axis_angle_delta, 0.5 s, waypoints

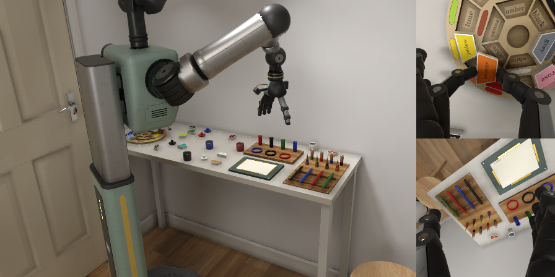R 522 -155 274, 0 0 -100, 0 100 0, 126, tips 0 -75 145, 23 74 147, 0 74 147, -23 74 147. L 299 600 56, -18 -12 -98, -20 98 -8, 25, tips 0 23 145, 23 -84 142, 0 -19 147, -23 -88 140. Base. Camera -398 -1347 797, 42 82 -38, 88 -48 -6

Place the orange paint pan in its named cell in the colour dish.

right position: 0.0 0.0 0.0; index: 0.0 0.0 0.0; middle: 0.0 0.0 0.0; ring: 0.0 0.0 0.0
left position: 1.0 -0.8 -1.0; rotation: -0.01 0.01 1.00 44.2; gripper: 1.0; thumb: 0.0 -0.5 -0.1; index: 0.0 0.1 0.1; middle: 0.0 0.8 -0.2; ring: 0.0 0.5 0.3
base: 0.0 0.0 0.0
